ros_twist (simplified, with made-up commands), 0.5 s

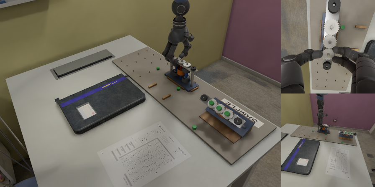R 703 -721 125, -1 1 -100, -79 61 2, 26, tips 0 -27 158, 15 22 160, -15 22 160. Base. Camera -230 -836 705, 72 25 -65, 27 -96 -7

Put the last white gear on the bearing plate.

twist: {linear: {x: -0.001, y: 0.000, z: 0.031}, angular: {x: 0.00, y: 0.00, z: -0.02}}
gripper: {position: 0.038}
thumb: {thumb_x: 0.000, thumb_y: -0.014, thumb_z: 0.002}
index: {index_x: 0.000, index_y: 0.016, index_z: 0.002}
middle: {middle_x: 0.000, middle_y: 0.018, middle_z: 0.002}
cmd_vel: {linear: {x: 0.000, y: 0.000}, angular: {z: 0.000}}
